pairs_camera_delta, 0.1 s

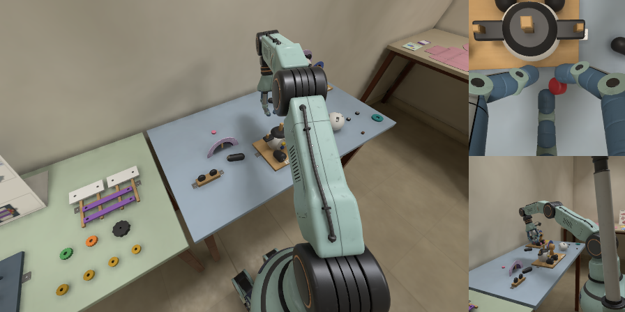R 152 -188 784, 14 85 51, -99 10 10, 20, tips 0 -18 145, 16 8 146, -16 9 146. Base. Head -31 52. Camera 675, 0 -62 -79

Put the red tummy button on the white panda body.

position x=+17 y=+6 z=-29 rotation rx=+1.3 ry=-6.0 rz=+14.6 grip=-1 index index_x=-1 index_y=+0 index_z=+0 middle middle_x=+1 middle_y=+0 middle_z=+0 | base forward=+0 left=+0 turn_left=+0.0 | head pan=+0.1 tilt=+0.0
